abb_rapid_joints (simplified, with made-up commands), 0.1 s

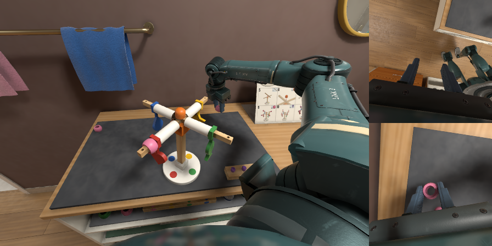R joints 106 71 -114 86 -100 88 112, 453 -528 946, -3 -28 -96, -99 13 -1, 31. L joints 141 60 -114 105 -63 99 13, 403 292 1158, 8 -4 -100, -50 -87 0, 48. Torso joints 384. Base. Head -37 40. Camera 97 -51 1322, 62 -46 -64, -60 -80 0
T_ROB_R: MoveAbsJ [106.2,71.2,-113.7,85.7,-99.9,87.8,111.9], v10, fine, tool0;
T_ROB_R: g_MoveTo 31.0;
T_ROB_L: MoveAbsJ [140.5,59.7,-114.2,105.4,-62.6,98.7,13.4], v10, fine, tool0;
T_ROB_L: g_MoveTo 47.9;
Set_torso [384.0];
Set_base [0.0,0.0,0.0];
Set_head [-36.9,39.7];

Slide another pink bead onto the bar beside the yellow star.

T_ROB_R: MoveAbsJ [108.5,75.6,-108.1,85.6,-85.9,90.3,101.2], v300, fine, tool0;
T_ROB_R: g_MoveTo 0.1;
